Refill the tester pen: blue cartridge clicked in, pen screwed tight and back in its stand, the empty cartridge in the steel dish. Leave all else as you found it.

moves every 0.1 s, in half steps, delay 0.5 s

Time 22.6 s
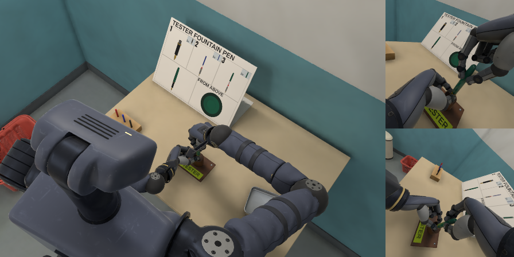C558 R505781411501600499439501580005t516537623i523554624m506560625r490541557l478541551e571713335 L503800411584550522525500403000t515462623i516444625m507455563r490457556l478458551e393757372

R498500500500408500500
R498500500502398500500
R498500500500392502500
R500500500500392500500
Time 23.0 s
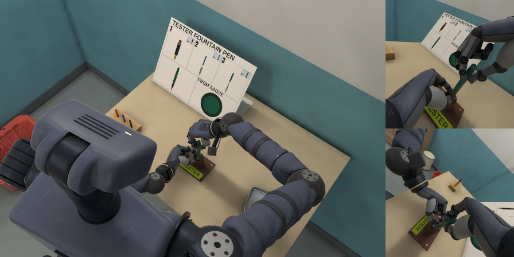C558 R505781411500600499409501540005t516537623i523554624m506560625r490542556l478542551e569709340 L503800411584550522525500403000t516462623i516443625m507455563r490457556l478458551e393757372

R500500500500392498500e396480572
R500500500500392498500
R498498500500392498500
R500498500500398498500
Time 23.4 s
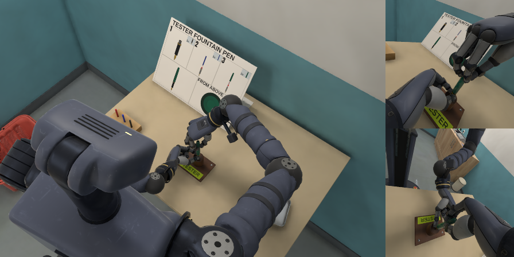C558 R505781411499600500408499461004t516537623i523554624m506560625r489542556l478542551e553712354 L503800411584550522525500403000t516462623i516444625m507455563r490457556l478458551e393757372

R500500500500418498500
R500500498500450496500t499506498i500499500m500496498
R500498498500498496500t500501500i500499500m500499500
R502500498500542498500t500499500i500501500m500501500
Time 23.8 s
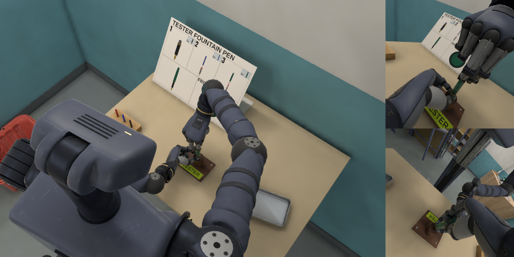C558 R505781412498600500455499411004t516537623i524554624m506560625r489542556l478542551e537709364 L503800411584550522525500403000t515462623i516444625m507455563r490457556l478458551e393757372

R502502498500578498500t500498500i500502500m500503500
R502500498500598498500t500498500i500504500m500503500
R504500498500606500500
R504500498502608500500m500501500e604522442
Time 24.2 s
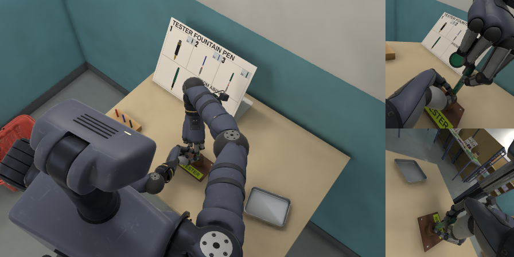C558 R505781412499600499502499400005t517537623i524554624m506560625r489542556l478542551e525708368 L503800411584550522525500403000t515462623i516444625m507455563r490457556l478458551e393757372

R502500496502608500500t500500499
R502500496500608500500t500501499
R502500498500608500500e587514421
R502500498502604500500
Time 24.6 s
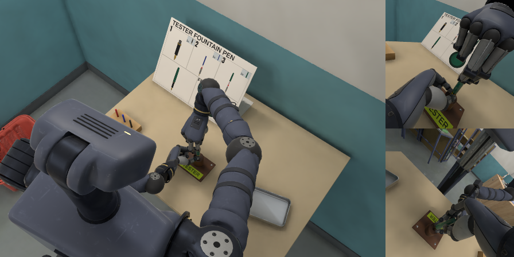C558 R505781412500600499436499423012t516533624i524558624m506563625r489542556l478542551e539712362 L503800411584550522525500403000t516462623i516444625m507455563r490457556l478458551e393757372

R500500496502592502500
R500500496502584500500
R500502498502578500500
R498500500502574500500i500503500r500499502l500499501
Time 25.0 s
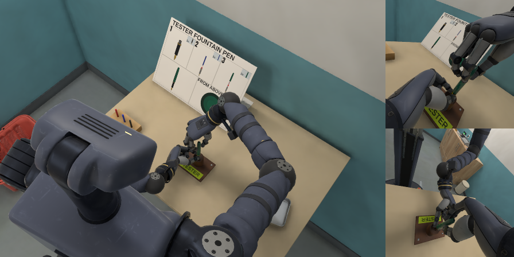C558 R505781412501600499400501494013t516532623i524558624m506563625r489542556l478542551e559716347 L503800411584550522525501403000t516462623i516444625m507455563r490457556l478458551e393757372

R498500498500574500500t499499501i500504501r501497503l501498505e508518472
R498498498500578500500t499498501i500504501r500499506l500499504
R500500498500582500500r500499504l501498504
R500500500500588500500r500500503l500499504
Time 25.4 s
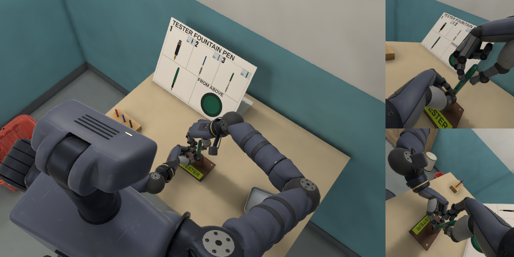C558 R505781411500600499417501556012t516533623i524558624m506563625r489542556l478542551e569716335 L503800411584550522525500403000t516461623i516444625m507455563r490457556l478458551e393758372

R500500502500598498500i500501500r500500502
R500500502500604498500r500500502l501500502
R500500500500608498500r500500502e422554530
R502502498498610498500r500500502
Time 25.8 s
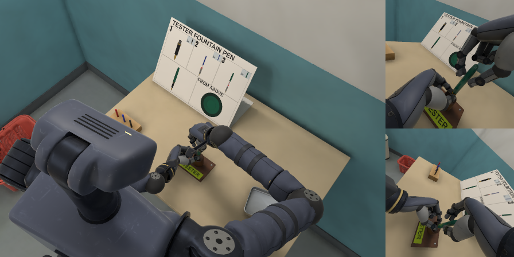C558 R505781411500600499462501592016t515531624i524562625m506563625r490540561l478540555e569722330 L503800411584550522525500403000t516461623i516444625m507455563r490457556l478458551e393757372

R502502500498608498500
R498502498498602498500t500504500i500495500r500500502l500500501e401528544
R498500496498584498500m500499500
R498500496496558498500t500504500 Lt508467481
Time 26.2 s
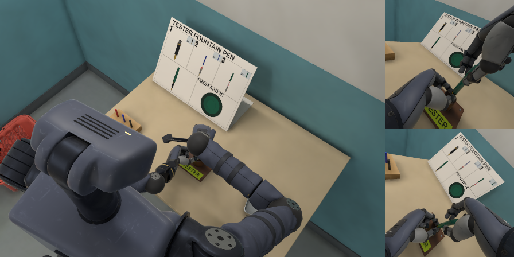C558 R505781411499600500527501596017t515531624i524563625m507564626r490540563l479539558e560733330 L503800411584550522525501403000t516462623i516444625m507455563r490457556l478458551e393757372

R500502496496530498500t500501499i499500499m500498499
Rt500507498i499496499m500494498r500501498l500501498
Rt501511496i499494498m499492497r500500497l501500497
Rr500500497l501500497
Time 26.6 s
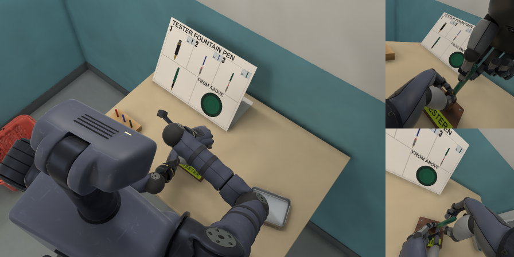C558 R505781412499600501590501544013t515534624i524560626m506564625r490540566l479539559e536742340 L503800411584550522525500403000t516462623i516444625m507455563r490457556l478458551e393757372

R500500500500494500500t500505499i499497499m500495499r500500497l501501497
R500500500500476500500t500504499r500500497l501500498
R500500498500452500500r500500497l500500498
R502500498500424502500t500506498r500500497l500500498e576482472
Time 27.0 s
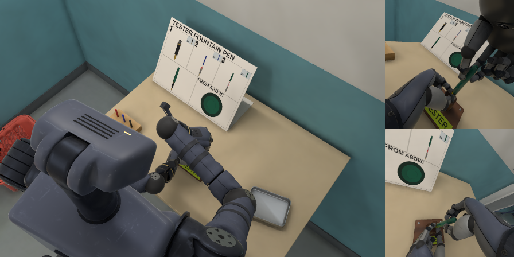C558 R505781411500600500595500532008t515537623i523558625m507562625r490541565l479539558e532743342 L503800411584550522525501403000t515462623i516444625m507455563r490457556l478458551e393757372

R502500496500402502500
R502500496500394502500t499507498i500496499r500501497l500501498
R500500496500392502500t499509497m500495498e592454461
R500500498500392502500t500510497i499495499
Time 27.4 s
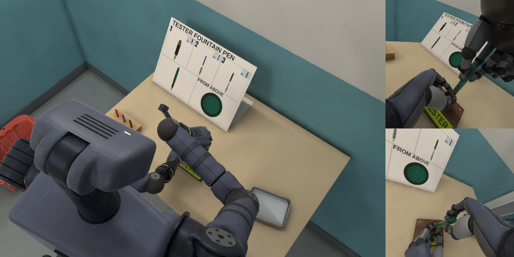C558 R504781412500600500590500544007t516537623i523557625m506560625r490540561l479540555e534742341 L503800411584550522525500403000t515462623i516444625m507455563r490457556l478458551e393757372

R502500498502394502500r499501499l500501499
R502500498502402504500i499496498e556432495
R502500498500410504500t499509497r500501499l500501499e545422517
R502500500500418502500
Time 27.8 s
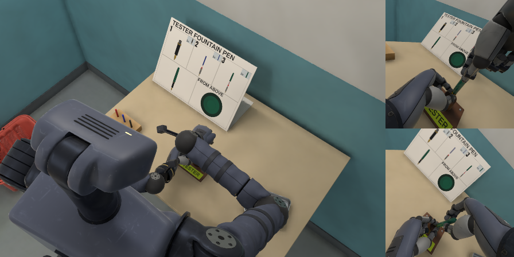C558 R505781411501600499528501596006t516538623i524557625m506560625r490541558l479540552e557734332 L503800411584550522525501403000t515461623i516444625m507455563r490457556l478458551e393757372

R502500502500424502500
R502498502500428502500r500501499
R502498502500428502500
R500500500500424502500
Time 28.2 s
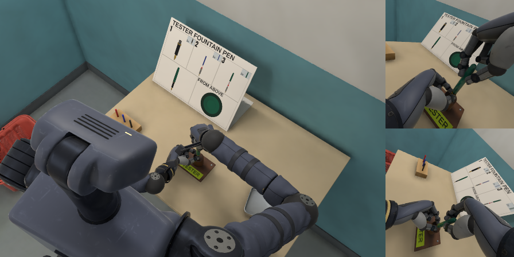C558 R505781411501600499455501589006t516538623i523557625m506560625r490542557l478541551e570720331 L503800411584550522525501403000t515461623i516444625m507455563r490457556l478458551e393757372

R500498500500418502500
R498500500500408502500
R498500500500398502500
R498500500500394500500
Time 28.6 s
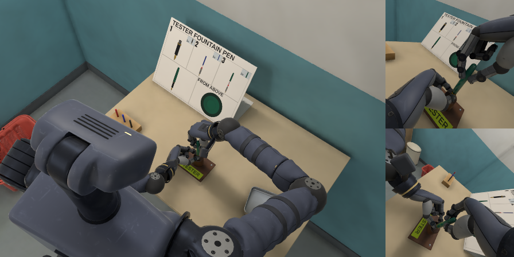C558 R505781411501600500419501558006t516538623i523557624m507560625r490542556l478542551e571713336 L503800411584550522525500403000t515461623i516444625m507455563r490457556l478458551e393758372

R498500500500392500500e407480579
R498500500500392498500
R500500500500392498500
R500498498498390498500
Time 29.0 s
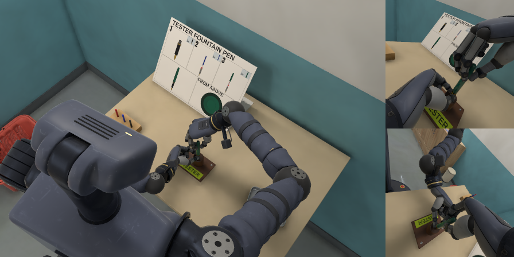C558 R505781411499600500401500487006t516538624i523557624m507560625r490543556l478542551e559715348 L503800411584550522525500403000t515461623i516444625m507455563r490457556l478458551e393758372

R500498498500394498500e416478539
R500500500500412498500
R500500498500438498500t499508497i499497499
R502498498500484498500t500503499i500499500m500498499
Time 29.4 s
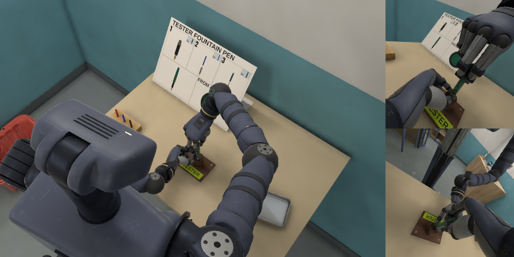C558 R505781412499600501441500419006t516538624i524557624m507560625r490543556l478542551e538711363 L503800411584550522525500403000t515461623i516444625m507455563r490457556l478458551e393757372

R502500498500530496500t500499500i500501500m500501500
R502500498500570498500t500498500i500502500m500502500
R502500496500594500500t500497500i500503500m500503500e567512478
R504502496500604500500
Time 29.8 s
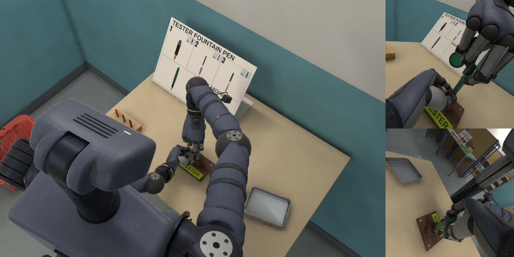C558 R505781412498600500502500400006t516537624i524557625m507560625r490543556l478542551e525707368 L503800411584550522525500403000t515461623i516444625m507455563r490457556l478458551e393757372

R504500498500606500500m500501500
R502500498500608500500e600520436
R502500496500608500500
R502500496500608500500t500502500
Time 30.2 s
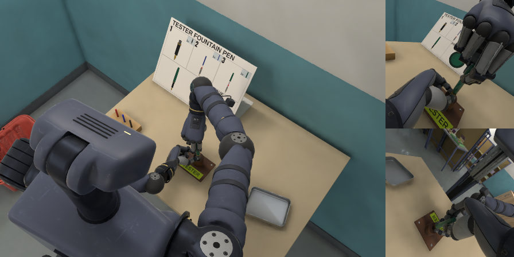C558 R505781412500600500458500409011t516534624i524559625m507562625r490543556l478542551e533709365 L503800411584550522525500403000t515461623i516444625m507455563r490457556l478458551e393757372

R502500496500606500500t501502499e581506423
R500500496502596502500t501503499
R498500498502584500500
R498500498502578500500
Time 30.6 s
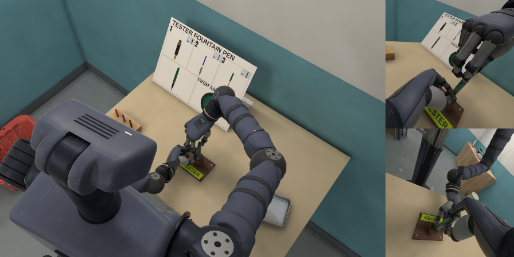C558 R505781412501600499405500468015t515532624i524561625m507563625r490543556l478542551e554713353 L503800411584550522525500403000t515461623i516444625m507455563r490457556l478458551e393757372

R498500498502572500500
R498500498502570500500e516506473
R500500498500570500500t500500501
R498500498500574500500
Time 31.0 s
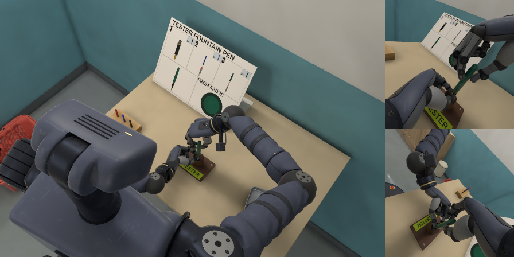C558 R505781411500600499405501532013t516533623i524561625m507563625r490543556l478542551e565714342 L503800411584550522525500403000t515461623i516444625m507455563r490457556l478458551e393757372

R500500500500580500500t500498501i500501500r500500503l500499503
R500500500500588500500t500498500
R500500500500598498500i500501500r500500503l500499504
R500500500500606498500l500500502
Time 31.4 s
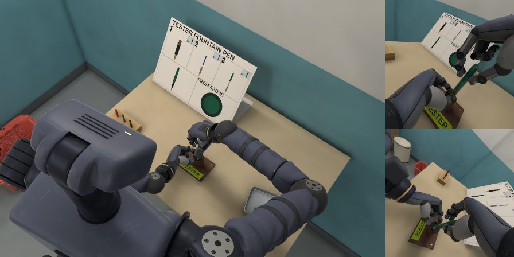C558 R505781411500600499441501581012t516534623i524561625m507563625r490543556l478542551e571715334 L503800411584550522525500403000t515461623i516444625m507455563r490457556l478458551e393757372

R500500500500608498500r500499501l501500501e422554534
R500502500500608498500
R500502500498610498500r500499501
R500502498496598498500t499504501i500497501m499499500r500498506l500498505e405526543
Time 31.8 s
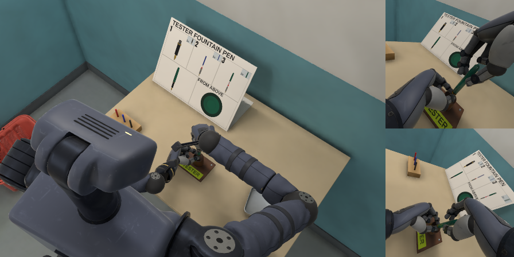C558 R505781411499600499493501600015t516533624i524561625m507564625r490543558l478541553e567723331 L503800411584550522525500403000t515461623i516444625m507455563r490457556l478458551e393757372

R498500496496576498500
R498500496498550498500t499500500i500501500m500499500l500499504
R500502498498522498500t500502498i499500499m500497499l501500500
R500502498t501506497i499498498m500495498r500501498l501501498
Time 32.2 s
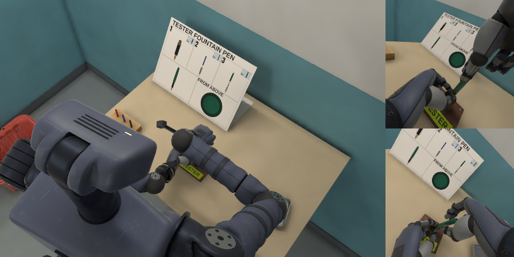C558 R505780412499600501567500574016t516532624i524562625m507564625r490542560l479541555e551736337 L503800411584550522525500403000t515461623i516444625m507455563r490457556l478458551e393757372

Rt501510496i499495498m500494497r500500497l501500497
R500500498500500500500m500495498l501500497
Rm500495498r500500497l500500497
R500500498500490500500r500500497
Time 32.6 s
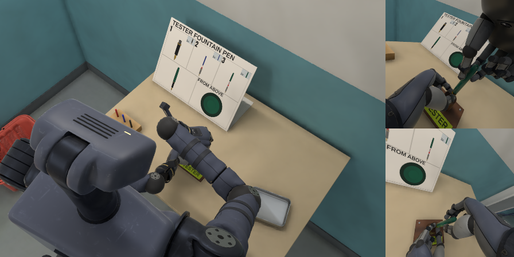C558 R505781412500600500595500532013t515535624i524561625m506564626r490540566l479539559e534740343 L503800411584550522525500403000t515461623i516444625m507455563r490457556l478458551e393757372

R502500498500470500500m500494498l500500498 Lt509468483
R502498498500442502500r500500497l500501498e557486481
R502498498500416502500l500501498
R502498498500400500500m500496498r499501497l500501498e594466463
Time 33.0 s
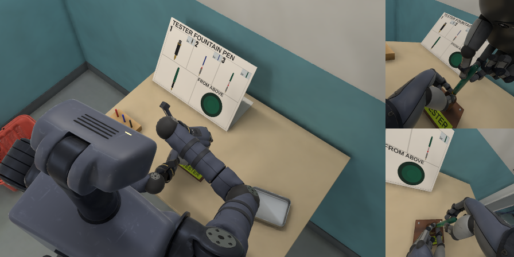C558 R505781411500600500595500532007t516539622i523559624m506562625r491540563l479539556e534740343 L503800411584550522525500403000t515461623i516444625m507455563r490457556l478458551e393757372

R502500498500394502500
R500500498500392502500e588450461
R500498498502392502500t499506498r500501499l500501499
R502498498500396502500
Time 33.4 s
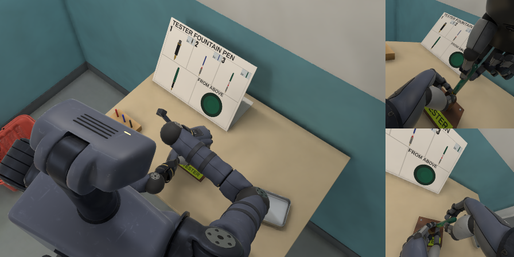C558 R505781412500600499574500567006t516538622i523559624m506561624r491540559l479540553e545738339 L503800411584550522525500403000t515461623i516444625m507455563r490457556l478458551e393757372

R500500498500406504500e548430501
R500500500500414504500r500502499
R502498500500422502500e521432525
R504498500500430502500
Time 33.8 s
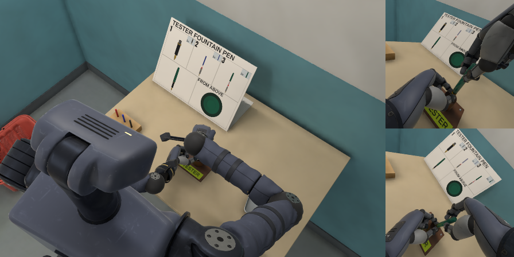C558 R505781411501600499502501600006t516538622i523559624m506561624r490541557l478541552e564727332 L503800411584550522525500403000t515461623i516444625m507455563r490457556l478458551e393757372

R504498502500434502500
R502498500500432502500
R498498500500428502500
R498498500500426502500e463540520
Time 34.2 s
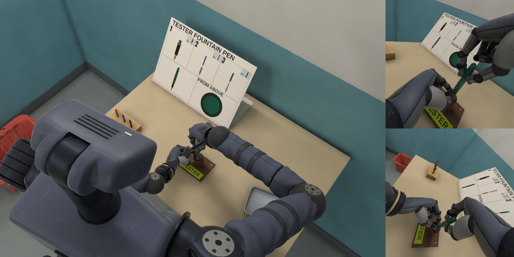C558 R505781411501600499446501584006t516538623i523559624m506561624r490542556l478541551e571716333 L503800411584550522525500403000t515461623i516444625m507455563r490457556l478458551e393757372

R498498500500414502500
R500500498500400502500
R498500500500394500500
R498500500500392500500
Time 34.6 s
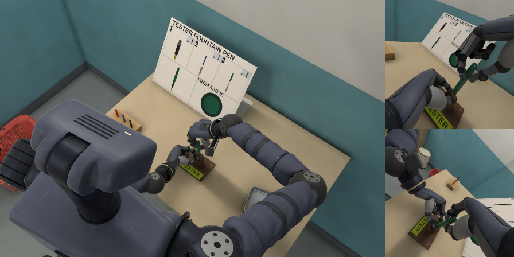C558 R506781411501600499412501547007t516538623i523559624m506561624r490543556l478541551e570709339 L503800411584550522525500403000t515461623i516444625m507455563r490457556l478458551e393757372

R498498500500392500500t498508498m500497500
R500498500498392498500
R500500498500392498500e400472558
R500500498500392498500i500497499m499496498
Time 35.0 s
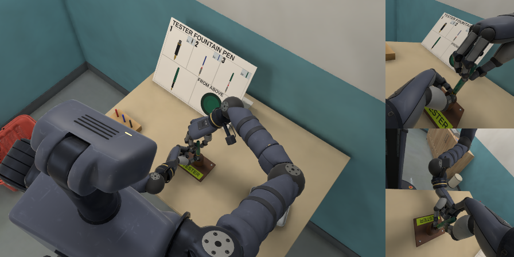C558 R505781411500600500404500471006t516538623i523558624m506560624r490543556l478541551e555714351 L503800411584550522525501403000t515461623i516444625m507455563r490457556l478458551e393757372

R500498500500408498500
R500500498500430498500
R502500498500474496500t499504499i500499500m500499500
R502500498498522496500t500499500i500501500m501501500
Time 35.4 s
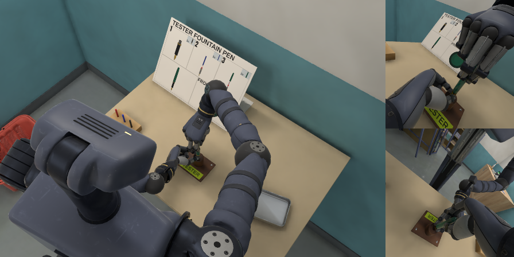C558 R505780412498600500455500411007t516538623i523558624m507560625r490543556l478541551e534710365 L503800411584550522525500403000t515461623i516444625m507455563r490457556l478458551e393757372

R502500496498562498500t500498500i500502500m501502500
R502502496500590498500t500498500m500502500e561512478
R504502498500604500500m500502500
R504500498500608500500
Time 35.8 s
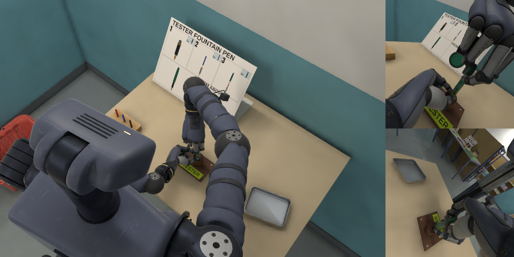C558 R505780412499600500502500400006t516538623i524558624m506560625r490543556l478541551e526708368 L503800411584550522525500403000t515461623i516444625m507455563r490457556l478458551e393757372

R504500496500608500500e604520436
R502500496500608500500t500502499i500499500
R502500496500608500500
R502500496502606500500t501503499e583512421
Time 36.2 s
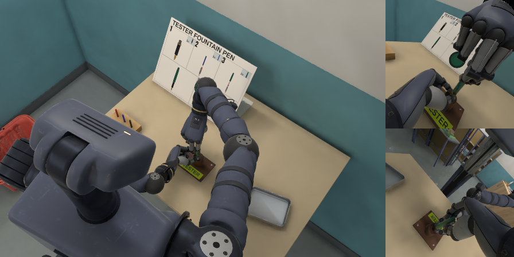C558 R505780412500600500444500417012t516534624i524560624m506562625r490543556l478541551e537711364 L503800411584550522525500403000t515461623i516444625m507455563r490457556l478458551e393757372

R500500496502598500500t502504499
R500500496502588502500t503504499
R500500498502582500500
R498500498500576500500
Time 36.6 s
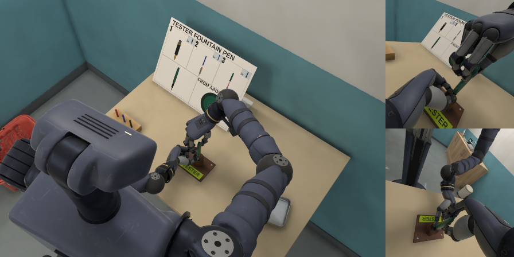C558 R505780412501600499401500484013t514533624i524560624m506563625r490543556l478541551e557715349 L503800411584550522525500403000t515461623i516444625m507455563r490457556l478458551e393757372

R498500498502572500500e516508471
R498500498502572500500t501502500
R498500498500576500500t500501500
R500500500500580500500t499497501i500501500r500499502l500499501
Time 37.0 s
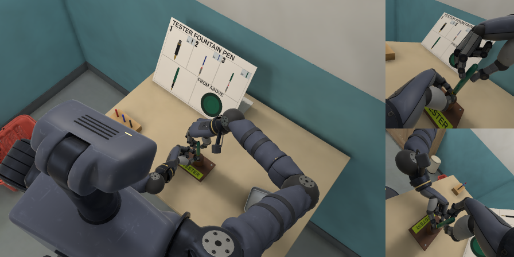C558 R506780411500600499410501544011t515535623i524560624m506563625r490543556l478541551e567715339 L503800411584550522525500403000t515461623i516444625m507455563r490457556l478458551e393758372

R500500500502588498500t499495501i500502500l500499504
R500500500500598498500
R500500500500606498500m500499500r500500502l500500502
R500500500500608498500l501500501e420552535
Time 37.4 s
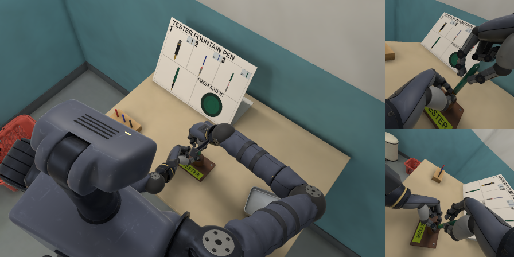C558 R505780411500600499453501588009t517537623i524560624m506563625r490543556l478541551e570719332 L503800411584550522525500403000t516461623i516444625m507455563r490457556l478458551e393757372

R500500500500608498500r500500502
R500500500498608498500r500499501
R498500498496598498500t499503501i500498501m500499500r500498507l500499505e405524543
R498502496496576498500m499500500
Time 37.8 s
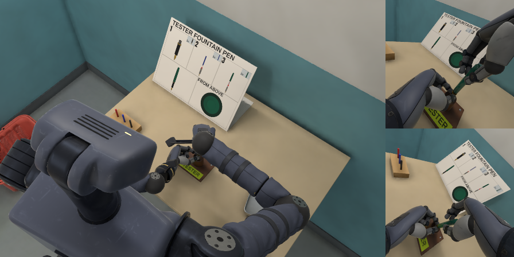C558 R505780411499600499513501599014t516533624i524561624m506564625r490542558l478540555e563729331 L503800411584550522525500403000t515461623i516444625m507455563r490457556l478458551e393757372

R500502496498550498500i500498501
R500500498498522498500t500501499i500501500m500498499r500500501l501500501
R500500498t501505498i499499499m500496499r500500498l501500498
Rt501509497i499496499m500494498r500500497
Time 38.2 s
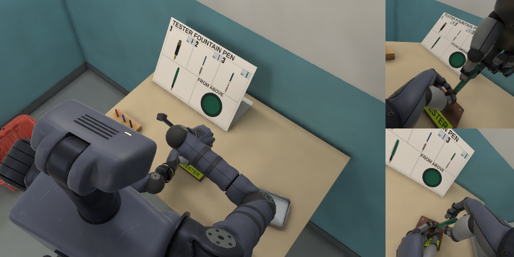C558 R505780412498600500585501552015t516533624i524561625m507564625r490541561l479540556e540740340 L503800411584550522525500403000t515461623i516444625m507455563r490457556l478458551e393757372

Rt501510497i499495499m500493498r500500497l501500497
R500500498500498500500r500500497l501500497
R500500500500480500500t500508497i499495498m500493497r500500497
R500500500500456500500r500500497l500500498
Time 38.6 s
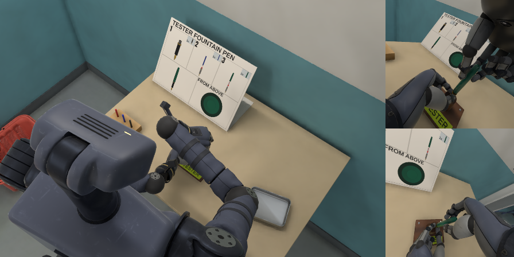C558 R505780411500600500595501532011t515536624i524560625m506564625r490540566l479539560e533741343 L503800411584550522525501403000t515461623i516444625m507455563r490457556l478458551e393757372

R502500498500428500500r500500497l500500498e572484474
R504500496500406502500m500494498l500500498
R502500496500396502500r500501497l500501498e597464458
R500498498502392502500
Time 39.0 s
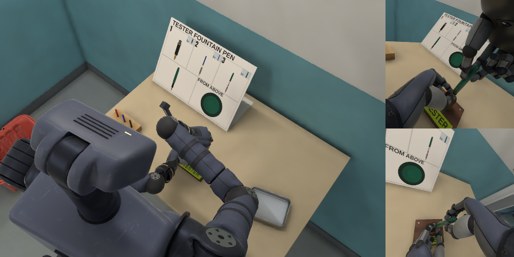C558 R504780412500600500593500538006t516539623i523558625m506562625r491540562l480539556e535741342 L503800411584550522525500403000t515461623i516444625m507455563r490457556l478458551e393757372

R500498498500392502500
R502500498500394502500r499501499l500501498e573438476
R502500498500400504500
R502500498500408504500e543426511
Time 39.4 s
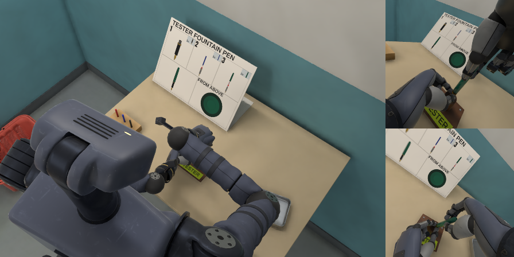C558 R505780411500600499551501586005t516539623i523558625m506562625r491540559l479540553e552736335 L503800411584550522525500403000t515461623i516444625m507455563r490457556l478458551e393757372

R500500500500416504500t500509497r500502499l500501499
R502498502500426502500
R502498502502430502500
R502500500502430502500
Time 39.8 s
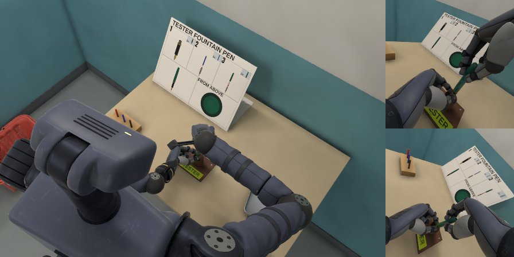C558 R505780411501600499483501599006t516539623i523558624m506561625r490541557l479541552e565727331 L503800411584550522525500403000t515461623i516444625m507455563r490457556l478458551e393757372

R502500500500426502500
R500498500500424502500
R498500500500416502500
R498500500500402500500
